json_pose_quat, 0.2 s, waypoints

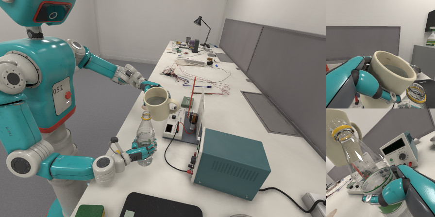R 402 -52 99, 8 100 -2, 100 -8 5, 52, tips 13 0 82, 13 63 82, 2 62 83, -8 63 80, -19 69 67. L 425 -2 231, 37 -78 -51, -93 -25 -28, 63, tips 9 9 80, 13 -72 80, 2 -71 82, -9 -70 81, -18 -69 67. Camera 483 -479 493, -6 85 -52, 99 12 8
{"right": {"position": [0.402, -0.052, 0.099], "rotation": [0.462, -0.513, -0.496, -0.527], "gripper": 0.052, "thumb": [0.013, 0.000, 0.082], "index": [0.013, 0.063, 0.082], "middle": [0.002, 0.062, 0.083], "ring": [-0.008, 0.063, 0.080], "little": [-0.019, 0.069, 0.067]}, "left": {"position": [0.425, -0.002, 0.231], "rotation": [0.190, 0.647, -0.581, 0.456], "gripper": 0.063, "thumb": [0.009, 0.009, 0.080], "index": [0.013, -0.072, 0.080], "middle": [0.002, -0.071, 0.082], "ring": [-0.009, -0.070, 0.081], "little": [-0.018, -0.069, 0.067]}}

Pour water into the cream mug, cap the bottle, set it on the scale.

{"right": {"position": [0.402, -0.052, 0.098], "gripper": 0.038, "thumb": [0.013, 0.045, 0.069], "index": [0.013, 0.036, 0.079], "middle": [0.003, 0.044, 0.080], "ring": [-0.008, 0.056, 0.081]}, "left": {"position": [0.425, 0.000, 0.232], "gripper": 0.056, "thumb": [0.010, -0.029, 0.078], "index": [0.013, -0.050, 0.083], "middle": [0.003, -0.052, 0.082], "ring": [-0.008, -0.058, 0.082]}}
